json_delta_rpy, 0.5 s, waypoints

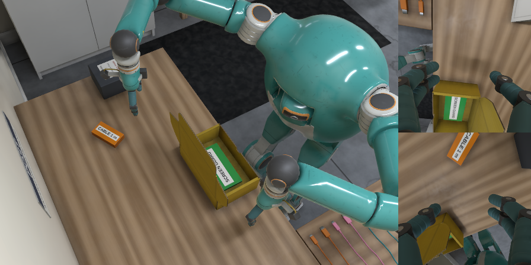R 520 -311 199, -1 0 -100, -62 -79 1, 73, tips 0 -46 145, 12 44 147, -12 45 147. L 477 195 162, 1 0 -100, 99 -12 1, 78, tips 0 48 146, 12 -47 146, -12 -47 147. Base. Camera 905 369 1199, -38 -39 -84, -74 67 2

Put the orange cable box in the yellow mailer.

{"right": {"position": {"x": 68.4, "y": -76.2, "z": -113.1}, "rotation": {"roll": -0.2, "pitch": -0.2, "yaw": -34.5}, "thumb": {"thumb_x": 0.0, "thumb_y": -0.2, "thumb_z": 0.0}, "index": {"index_x": 0.0, "index_y": -0.2, "index_z": 0.0}, "middle": {"middle_x": 0.0, "middle_y": 0.7, "middle_z": 0.0}}, "left": {"position": {"x": 0.1, "y": 0.1, "z": 0.0}, "thumb": {"thumb_x": 0.0, "thumb_y": 0.1, "thumb_z": 0.0}, "index": {"index_x": 0.0, "index_y": 0.5, "index_z": 0.0}, "middle": {"middle_x": 0.0, "middle_y": -0.3, "middle_z": 0.0}}}
